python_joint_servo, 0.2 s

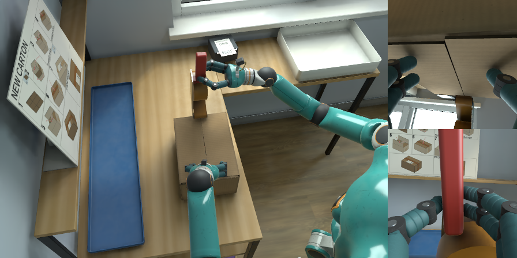R joints 64 42 2 99 65 -32 71, 711 -190 347, 81 55 19, 54 -83 11, 16, tips 0 -16 146, 12 17 146, -12 16 146. L joints 106 60 -68 96 -77 54 79, 585 17 153, 18 -62 -76, 93 36 -7, 80, tips 0 49 145, 12 -49 146, -12 -48 147. Torso joints 371. Base. Camera 358 524 1144, 28 -51 -81, -89 -45 -2
right.servo_j([1.118, 0.734, 0.033, 1.730, 1.126, -0.557, 1.234])
right.gripper.move(0.016)
right.move_thumb(0.000, -0.016, 0.146)
right.move_index(0.012, 0.017, 0.146)
right.move_middle(-0.012, 0.016, 0.146)
left.servo_j([1.850, 1.052, -1.184, 1.670, -1.344, 0.934, 1.376])
left.gripper.move(0.080)
left.move_thumb(0.000, 0.049, 0.145)
left.move_index(0.012, -0.049, 0.146)
left.move_middle(-0.012, -0.048, 0.147)
torso.move(0.371)
base.move(0.000, 0.000, 0.000)

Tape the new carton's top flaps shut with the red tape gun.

right.servo_j([1.110, 0.733, 0.028, 1.723, 1.141, -0.544, 1.212])
right.gripper.move(0.001)
right.move_thumb(0.000, 0.008, 0.134)
right.move_index(0.012, -0.004, 0.137)
right.move_middle(-0.012, -0.003, 0.137)
left.servo_j([1.838, 1.042, -1.206, 1.671, -1.372, 0.926, 1.389])
left.gripper.move(0.082)
left.move_thumb(0.000, 0.051, 0.145)
left.move_index(0.012, -0.049, 0.148)
